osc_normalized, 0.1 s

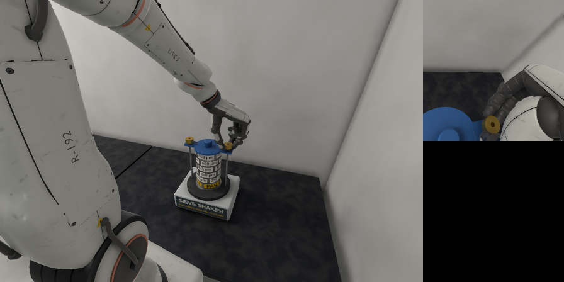R 561 1 305, -1 0 -100, 81 -59 -1, 23, tips 22 46 176, 33 89 177, 9 90 177, -14 57 91, -30 56 82. Base. Camera -13 -227 671, 77 39 -50, 45 -89 0

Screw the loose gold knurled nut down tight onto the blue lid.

[0.003, 0.002, 0.002, -0.002, -0.002, -0.285, 0.90, 0.000, 0.000, 0.000, -0.001, -0.010, -0.003, 0.004, -0.010, 0.003, 0.000, 0.001, -0.011, 0.003, 0.000, -0.010, 0.000, 0.000, 0.000]
